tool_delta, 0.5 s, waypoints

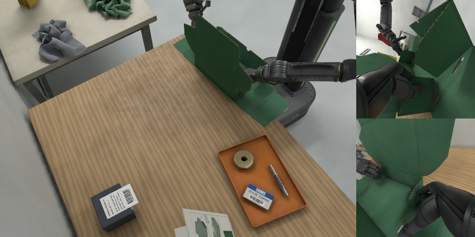R 72 1019 969, 63 71 -32, -60 17 -79, 81, tips 12 -11 103, 16 89 104, 3 90 105, -11 90 102, -24 88 86. L 198 1041 742, -44 88 -19, 56 10 -82, 0, tips 20 -35 104, 17 -44 105, 4 -40 102, -9 -36 100, -23 -49 91. Base. Camera 1872, -5 87 49, 100 6 0

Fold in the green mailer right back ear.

R515500515498499501500t500500500i502502499m499500500r500500500l500500500 L502500503501500500500t501466479i499523487m500510493r500501499l500500500 B500500500
